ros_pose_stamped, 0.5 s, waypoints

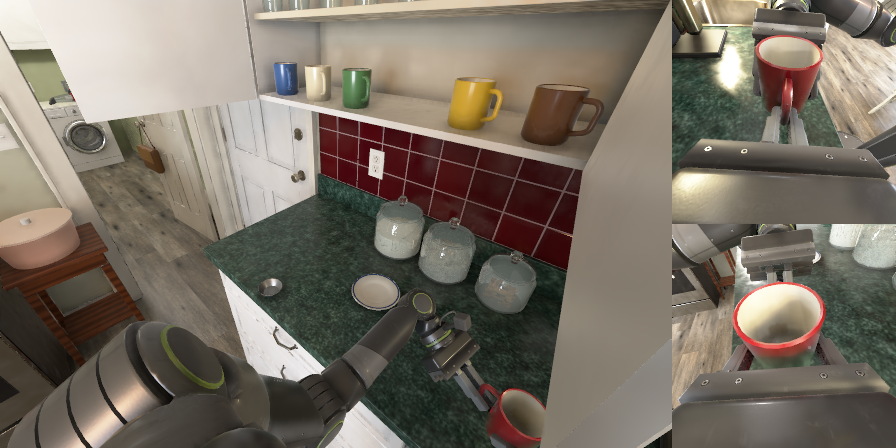R 505 -15 83, 16 88 -45, 98 -18 0, 75. L 515 37 85, -15 -88 -46, -98 18 -1, 10. Camera 122 61 678, 61 57 -55, 68 -73 0
right_pose: {position: {x: 0.5047, y: -0.0154, z: 0.0834}, orientation: {x: -0.654, y: -0.546, z: -0.402, w: 0.336}}
right_gripper: {position: 0.0750}
left_pose: {position: {x: 0.5146, y: 0.0372, z: 0.0847}, orientation: {x: 0.543, y: -0.658, z: 0.338, w: 0.396}}
left_gripper: {position: 0.0099}

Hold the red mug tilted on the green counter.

right_pose: {position: {x: 0.5042, y: -0.0152, z: 0.0838}, orientation: {x: -0.653, y: -0.547, z: -0.401, w: 0.336}}
right_gripper: {position: 0.0650}
left_pose: {position: {x: 0.5150, y: 0.0383, z: 0.0856}, orientation: {x: 0.544, y: -0.657, z: 0.340, w: 0.397}}
left_gripper: {position: 0.0358}
